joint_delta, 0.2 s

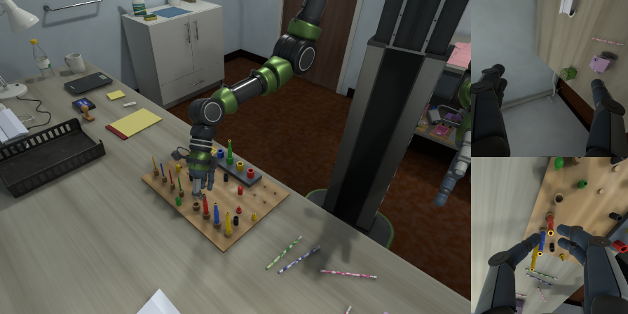R joints 12 18 67 27 -54 136, 626 -298 135, 0 0 -100, -93 -38 0, 24, tips 0 -21 146, 12 20 147, -12 20 147. L joints 0 -3 132 0 -110 0, 545 222 406, 86 0 -51, -51 0 -86, 126, tips 0 75 145, 12 -74 147, -12 -74 147. Torso joints 777. Base. Camera 1047 142 775, -60 -46 -65, -60 80 -1

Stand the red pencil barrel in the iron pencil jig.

R501517417526558462500t500500500i500500500m500500500 B500500500
